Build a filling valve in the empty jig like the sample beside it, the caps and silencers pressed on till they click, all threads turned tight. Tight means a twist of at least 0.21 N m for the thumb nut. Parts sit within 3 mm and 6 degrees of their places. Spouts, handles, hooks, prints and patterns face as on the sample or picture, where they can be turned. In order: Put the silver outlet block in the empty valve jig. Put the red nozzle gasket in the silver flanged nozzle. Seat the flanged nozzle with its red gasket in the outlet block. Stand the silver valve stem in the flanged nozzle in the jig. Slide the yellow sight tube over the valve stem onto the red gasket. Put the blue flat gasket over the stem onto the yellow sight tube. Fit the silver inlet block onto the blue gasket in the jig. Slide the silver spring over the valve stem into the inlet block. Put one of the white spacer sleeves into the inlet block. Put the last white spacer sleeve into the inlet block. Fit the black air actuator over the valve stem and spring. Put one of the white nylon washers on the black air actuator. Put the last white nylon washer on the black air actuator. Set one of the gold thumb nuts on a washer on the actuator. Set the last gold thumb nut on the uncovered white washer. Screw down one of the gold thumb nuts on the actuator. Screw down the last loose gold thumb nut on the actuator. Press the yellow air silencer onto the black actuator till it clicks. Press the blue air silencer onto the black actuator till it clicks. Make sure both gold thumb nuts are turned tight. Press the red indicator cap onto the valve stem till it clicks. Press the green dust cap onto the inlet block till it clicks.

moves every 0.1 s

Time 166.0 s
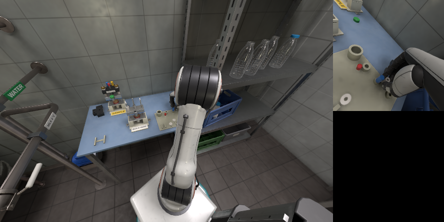C545 R517655423500600500442500581006t521552676i534579678m509581678r486557589l470557580e519537313

Rr500500496l501501497
Rt502510497r500501496l500501497
R500497499
R500488499i498494498r499501496l500501497
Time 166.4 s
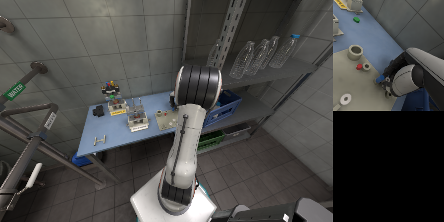C545 R517655422500600500442500581006t521553677i534578678m509581678r486558584l470558576e519537313

R499476499
R497466498i498493498r499501497l500501497
R493460496500501500500m500496498r500502498
R484459492t502511496i498492497m499495497
